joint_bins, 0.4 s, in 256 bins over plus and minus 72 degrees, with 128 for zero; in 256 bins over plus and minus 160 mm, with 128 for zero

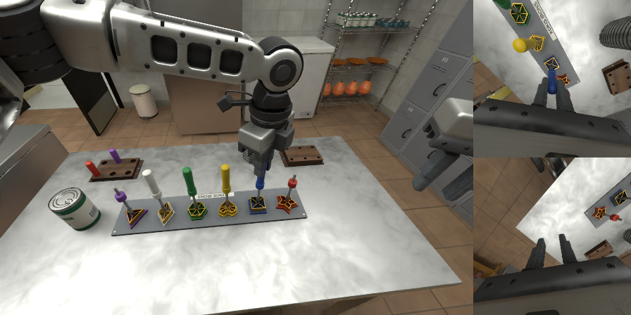R joints 101 74 -78 128 -73 106 79, 317 -286 230, 0 0 -100, 39 92 0, 28. L joints 109 7 -105 90 109 -78 132, 410 -37 161, 0 -1 -100, 80 -60 1, 16. Torso joints 260. Base. Head 3 43. Camera 123 4 455, 73 4 -68, 5 -100 0

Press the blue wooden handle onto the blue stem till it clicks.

128 128 128 128 128 128 128 65 127 128 127 128 127 129 128 70 128 128 128 128 128 128
